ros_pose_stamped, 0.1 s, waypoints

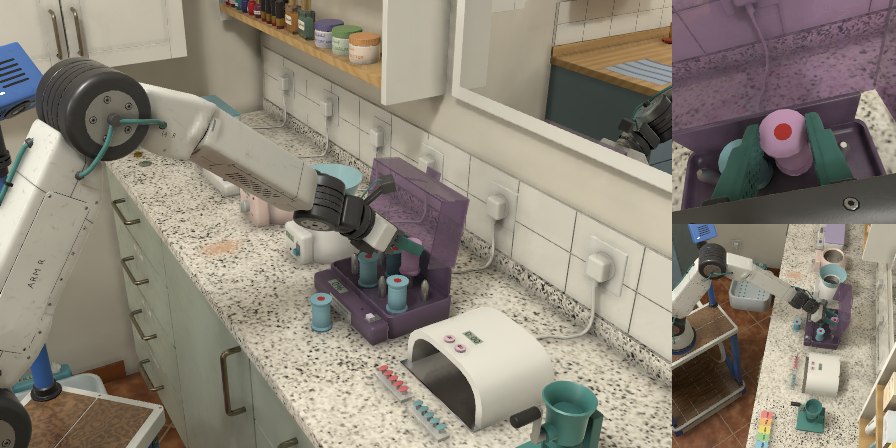R 687 595 131, 58 58 -57, 71 -71 0, 35. Camera 906 -615 803, -25 85 -46, 96 28 -1
pose: {position: {x: 0.6869, y: 0.5949, z: 0.1311}, orientation: {x: -0.819, y: -0.339, z: -0.427, w: 0.177}}
gripper: {position: 0.0353}

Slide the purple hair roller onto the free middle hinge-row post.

pose: {position: {x: 0.6868, y: 0.5950, z: 0.1037}, orientation: {x: -0.818, y: -0.341, z: -0.428, w: 0.177}}
gripper: {position: 0.0328}
